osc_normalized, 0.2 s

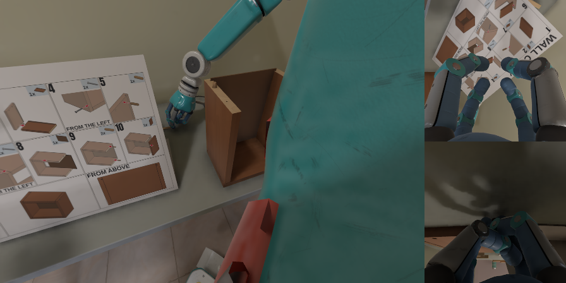R 449 -371 10, 27 37 -89, -21 92 32, 0, tips 0 24 83, -13 0 99, 0 9 121, -14 0 123. L 441 127 341, 38 -44 -82, 76 65 1, 23, tips 0 18 123, 18 0 123, 0 -18 123, -18 0 123. Base. Head -60 45. Camera 117 -70 353, 36 -61 -71, -86 -51 0

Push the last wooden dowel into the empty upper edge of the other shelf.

[0.020, 0.024, 0.023, 0.006, -0.005, -0.058, 0.99, 0.000, 0.000, 0.000, 0.000, 0.000, 0.000, 0.000, 0.029, 0.009, 0.000, 0.000, 0.000, 0.000, 0.000, 0.000, 0.000, 0.000, 0.000, 0.63, 0.000, 0.000, 0.000, 0.000, 0.000, 0.000, 0.000, 0.000, 0.000, 0.000, 0.000, 0.000, 0.000, 0.000, 0.000, 0.000, 0.000]
